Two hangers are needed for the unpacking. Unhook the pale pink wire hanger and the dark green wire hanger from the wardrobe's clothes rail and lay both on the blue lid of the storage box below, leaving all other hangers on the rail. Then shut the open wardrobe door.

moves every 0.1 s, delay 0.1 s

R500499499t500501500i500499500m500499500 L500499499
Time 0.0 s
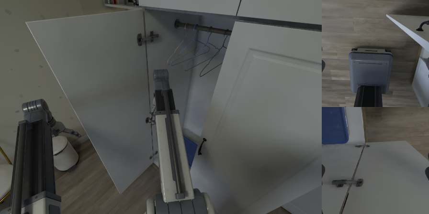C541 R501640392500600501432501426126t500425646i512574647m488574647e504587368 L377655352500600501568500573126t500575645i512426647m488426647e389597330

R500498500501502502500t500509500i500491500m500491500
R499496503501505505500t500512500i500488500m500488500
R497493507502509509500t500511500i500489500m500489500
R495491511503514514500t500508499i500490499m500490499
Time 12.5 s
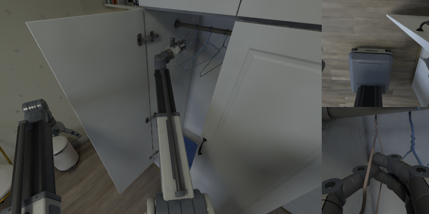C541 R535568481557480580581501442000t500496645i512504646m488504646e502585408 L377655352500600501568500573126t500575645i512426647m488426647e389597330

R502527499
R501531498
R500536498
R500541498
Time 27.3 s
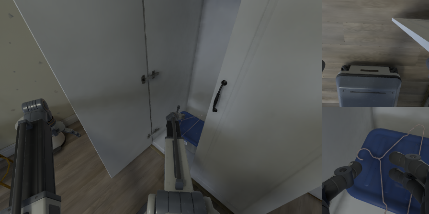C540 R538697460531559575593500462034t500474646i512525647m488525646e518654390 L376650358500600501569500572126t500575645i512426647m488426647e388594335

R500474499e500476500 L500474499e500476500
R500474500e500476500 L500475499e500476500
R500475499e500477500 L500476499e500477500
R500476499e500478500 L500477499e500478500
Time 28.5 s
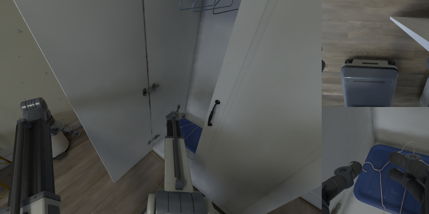C541 R536695458530559575593500462034t500474646i512525647m488525646e516651388 L374648355500600501569500573126t500575645i512426647m488426647e386591332

R500481500e500483500 L500481499e500483500
R500481500e500482501 L501481499e500482500
R500477499e500479500 L500478499e500479500
R500478499e500480500 L500479499e500480500
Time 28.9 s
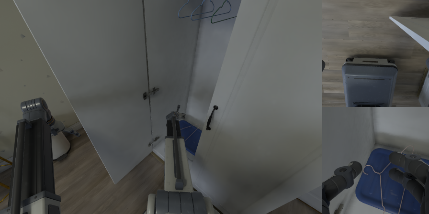C541 R538700457531559575593500462034t500474646i512525647m488525646e518658387 L376654354500600501569500573126t500575645i512426647m488426647e387598332

R500480499e500481500 L500480499e500481500
R500481499e500482500 L500481499e500481500
R500483499e500484500 L500484499e500484500
R500489500 L500489499
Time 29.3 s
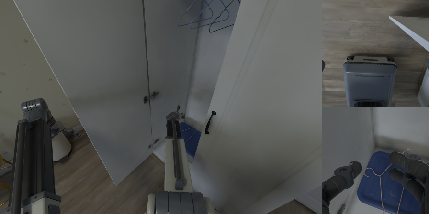C541 R540697462532559574592500461034t500474646i512525647m488525646e519654392 L376650362500600501570500572126t500575645i512426647m488426647e388594339

hold
hold
R500496499
hold
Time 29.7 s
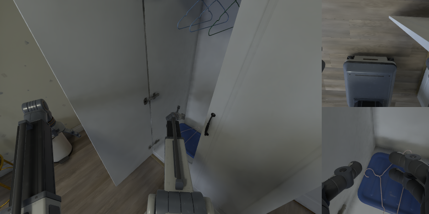C541 R542701460531559575593500462034t500474646i512525647m488525646e522657391 L379655358500600501569500572126t500575645i512426647m488426647e391597336

hold
R500489498501501500500t500506500i500495500m500495500
R500478496502501499500
R500462493503501498500i500495500
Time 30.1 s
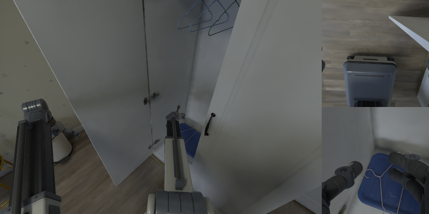C541 R542697460532558575592500461027t500478646i512522647m488522646e521654390 L379654358500600501569500572126t500575645i512426647m488426647e391597336

R500449491504502497500t500503499i500498500m500499500
R500439489504503497500t500507498i500495499m500495499
R500436488505503496500t500500499i500499500m500499500
R501435488505503496500t500499500
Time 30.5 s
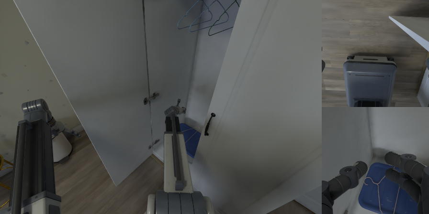C541 R542678456536553577591498459019t500483645i512519646m488519646e519643385 L379654358500600500569500572126t500575645i512426647m488426647e391597336

R501435488506504496500
R500436487506504496500t500498501
R500436486506503496500
R500436486506503496500
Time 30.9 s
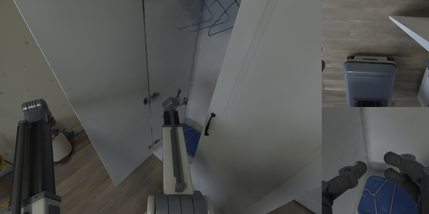C541 R542648450543544579589497454022t500480645i512519646m488519646e516621377 L379654358500600500569500572126t500575645i512426647m488426647e391597336

R500436486506504496500
R499436485506504496500
R499436484506503496500
R500437483506503496500
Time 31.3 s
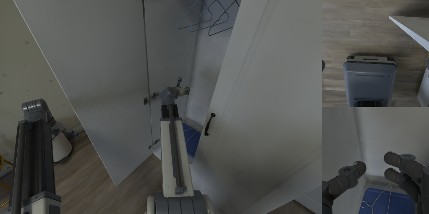C541 R542625445548536580586496449022t500480646i512519646m488519646e513608373 L379654358500600500569500572126t500575645i512426647m488426647e391597336

R500437483507503495500
R500437482507504495500
R499437481507504496500
R499438480506503496500
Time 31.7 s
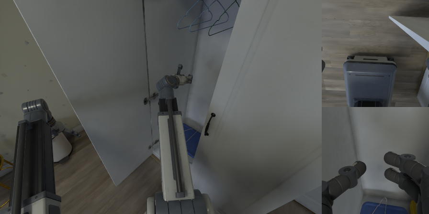C541 R542596437555525580583496444022t500480646i512519646m488519646e510589365 L379654358500600500569500572126t500575645i512426647m488426647e391597336

R499439479506503496500
R499439477507504496500
R499439476507504496500
R500440474507504495500
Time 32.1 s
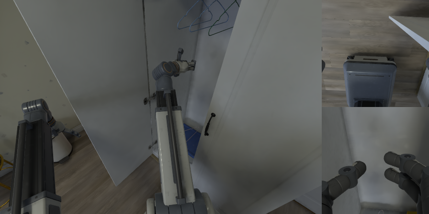C541 R541574429559516579580496441022t500480646i512519646m488519646e508578360 L379654358500600500569500572126t500575645i512426647m488426647e391597336

R501441474508504495500
R503441473508504495500
R505441472508504496500
R507444472508503496500
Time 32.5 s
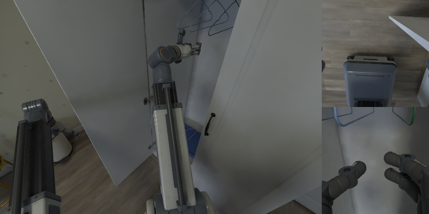C541 R542550418564504577577497436022t500480646i512519646m488519646e506564353 L379654358500600500569500572126t500575645i512426647m488426647e391597336

R508450475507503496500
R508461480506503496500
R506473486504502497500
R503486493
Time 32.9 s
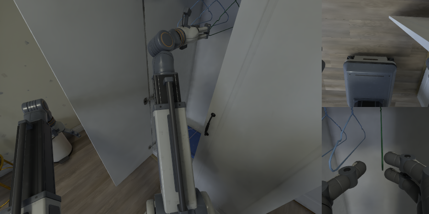C541 R545531409567495574574499433022t500480646i512519646m488519646e507552347 L379654358500600501569500572126t500575645i512426647m488426647e391597336

hold
R500499499501501500500
hold
hold
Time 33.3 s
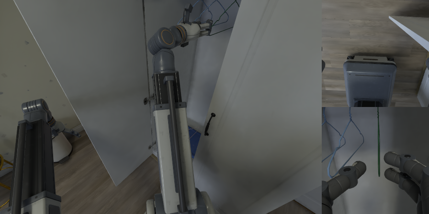C541 R545529408567493573574500432022t500480646i512519646m488519646e507551346 L379654358500600501569500572126t500575645i512426647m488426647e391597336

hold
hold
R504499502498499502500
R508499506496499504500
R515498513493500507500
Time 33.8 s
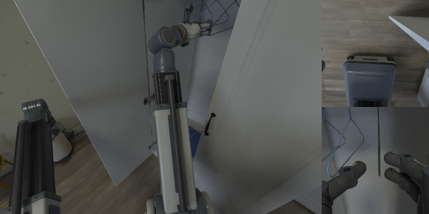C541 R546529409567496574574500433022t500480646i512519646m488519646e507550346 L379654358500600501569500572126t500575645i512426647m488426647e391597336

R519498518491500509500
R523497521490500510500
R523497520491499509500
R521498519494499506500
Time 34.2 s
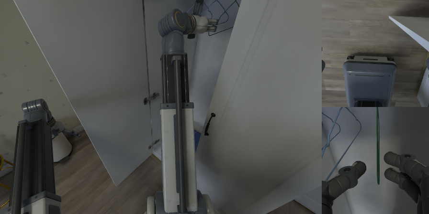C541 R554529417567513573574501433022t500480646i512519646m488519646e513541354 L379654358500600501569500572126t500575645i512426647m488426647e391597336

R519499518497500503500
R518499518
R518498517
R518499516
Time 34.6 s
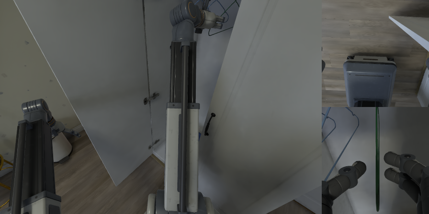C541 R562530425566519573574501433022t500480646i512519646m488519646e521535362 L379654358500600501569500572126t500575645i512426647m488426647e391597336

R517498515
R516499513
R515499512
R514499510
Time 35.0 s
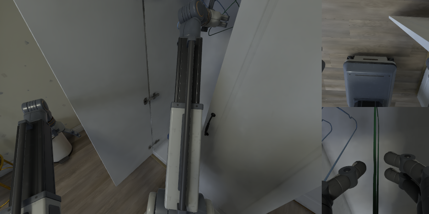C541 R569530432566519573574501433022t500480646i512519646m488519646e526535368 L379654358500600501569500572126t500575645i512426647m488426647e391597336

R513498507
R509498504
R506498502
R503499501
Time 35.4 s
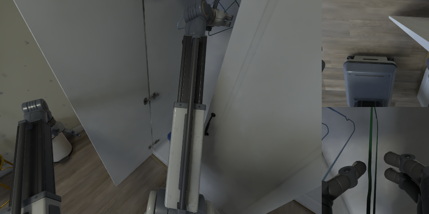C541 R574529435566519573574501433022t500480646i512519646m488519646e531534372 L379654358500600501569500572126t500575645i512426647m488426647e391597336

hold
hold
R500498498t500504500i500496500m500497500
Rt500505500i500495500m500496500
Rt500505500m500496500
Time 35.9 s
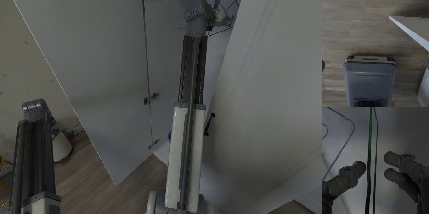C541 R574530435566519573574501433022t500480646i512519647m488519646e531535372 L379654358500600501569500572126t500575645i512426647m488426647e391597336

Rt500505500i500495500m500496500
Rt500505500i500495500m500496500
Rt500505500i500495500m500496500
Rt500505500i500495500m500496500
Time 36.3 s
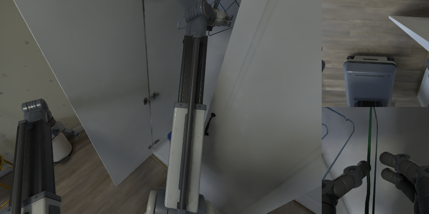C541 R574530435566519573574501433010t500486646i512513647m488514646e531534372 L379654358500600501569500572126t500575645i512426647m488426647e391597336

Rt500505500i500495500m500496500
Rt500505500i500495500m500496500
Rt500504500i500495500m500495500
Ri500497500m500495500
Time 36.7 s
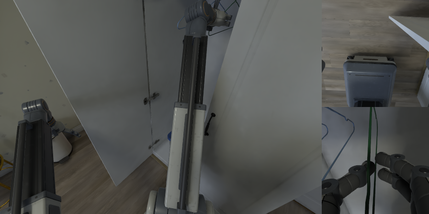C541 R574530435566519573574501433000t500492646i512507647m488510646e531534372 L379654358500600501569500572126t500575645i512426647m488426647e391597336

Rm500495500
Rt500504498i500496498m500498499
Rt500508496i500493497m500496498
Rt500512494i500491496m500493496
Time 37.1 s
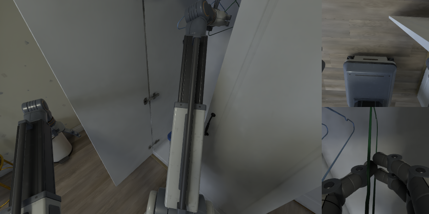C541 R574530435566519573574501433000t500495645i512504646m488505646e531534372 L379654358500600501569500572126t500575645i512426647m488426647e391597336

Rt500508496i500493497m500495497
R500498499t500502500i500498500m500500499
R501497499502500499500i500498499m500501500
R501496500504500497500i500498499
R502495501507500494500t500502499
R503494501509500492500i500498499m500499500
